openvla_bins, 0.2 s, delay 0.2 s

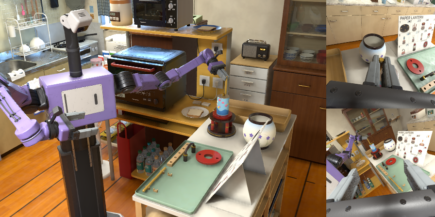R -277 54 1266, 77 -13 62, 58 53 -61, 94. L 368 -181 2017, 47 70 -54, -86 23 -46, 11. Base. Camera 1000, -2 -91 -41

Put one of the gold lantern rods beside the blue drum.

128 128 128 128 128 128 255 128 132 129 128 128 128 0 128 128 128
